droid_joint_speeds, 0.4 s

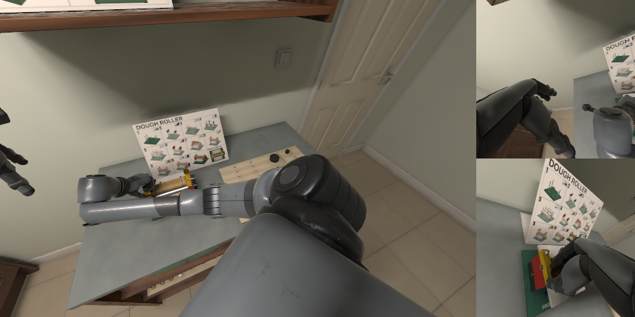R joints 40 6 -40 70 -4 -110 111, 615 -111 131, 1 1 -100, 29 -96 0, 17, tips 18 30 123, 25 63 125, 6 64 125, -13 42 57. L joints 92 57 -67 92 -107 79 -124, 606 58 430, 0 0 -100, -100 0 0, 96, tips 17 13 122, 29 -106 123, 6 -107 125, -18 -107 121. Torso joints 756. Base. Head -53 47. Camera 100 -63 710, 41 -54 -73, -80 -61 0

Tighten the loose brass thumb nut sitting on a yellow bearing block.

[-0.31, 0.59, -0.24, 0.79, 0.18, 0.76, -1.11, 0.77, -0.001, -0.021, 0.004, 0.000, 0.016, 0.004, 0.000, 0.019, 0.005, 0.000, 0.000, 0.000, -0.01, -0.01, -0.01, -0.01, -0.01, -0.01, 0.00, 0.00, 0.000, 0.000, 0.000, 0.000, 0.000, 0.000, 0.000, 0.000, 0.000, 0.000, 0.000, 0.000, 0.004, 0.000, 0.000, 0.000, 0.00, 0.00]
